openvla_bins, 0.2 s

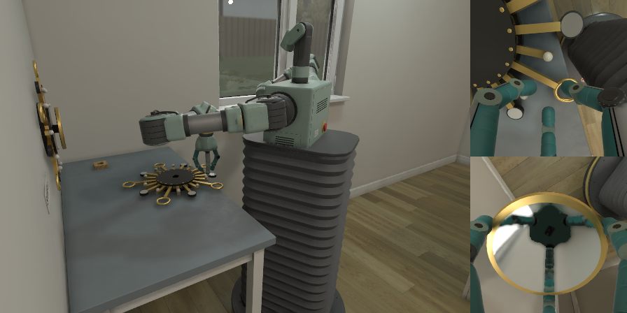R 157 -141 1724, 0 94 35, -49 30 -82, 136, tips 0 -78 147, 64 38 148, -65 38 147. L -118 53 1234, -1 94 35, 75 -23 62, 35, tips 0 26 146, 22 -13 146, -22 -13 146. Base. Camera 1404, 1 -94 -35

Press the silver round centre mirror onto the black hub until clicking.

128 128 128 128 128 128 217 128 128 128 128 127 128 128 128 128 128 128 128 128 128 128 63 128 128 128 128 128 128 128 128 128 116 128 151
